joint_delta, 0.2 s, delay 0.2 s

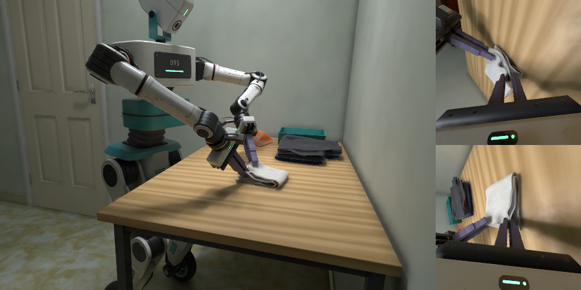R joints 89 36 -121 87 -36 28 17, 512 -42 813, 9 70 -71, -9 -70 -71, 6. L joints 78 45 -109 119 25 -42 -24, 490 60 825, 55 -44 -70, -55 44 -71, 18. Torso joints 344. Base. Camera 997 -857 1120, -58 79 -22, 80 59 2

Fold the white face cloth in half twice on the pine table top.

R499499501496500502499501 L513490503493521498494517 B500500500
